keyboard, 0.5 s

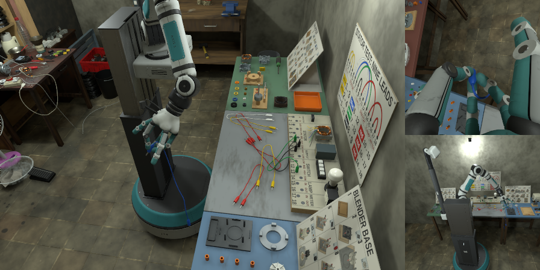R -230 708 765, -58 74 -33, 65 67 36, 7, tips 0 -10 145, 90 -29 145, 8 9 144, -8 9 145, -89 -29 145. Base. Camera 1017, -5 66 75, 100 7 0

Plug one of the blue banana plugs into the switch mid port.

> x7
